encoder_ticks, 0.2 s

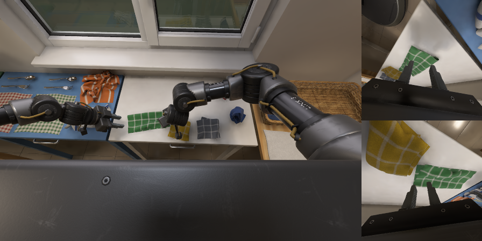R joints 65 1 -104 96 -58 -49 138, 443 69 875, 39 26 -88, -56 83 0, 27. L joints 55 65 -95 110 -29 -9 56, 422 304 876, 24 -47 -85, 90 44 0, 41. Torso joints 861. Base. Head 0 64. Camera 112 0 1535, 43 0 -90, 0 -100 0
2788,2060,866,3138,1387,1487,3621,27,2677,2789,962,3302,1714,1941,2682,41,861,0,0,2048,2049,2779

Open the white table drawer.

2794,2075,864,3156,1402,1492,3598,27,2674,2781,966,3315,1712,1905,2723,41,861,0,0,2048,2049,2778
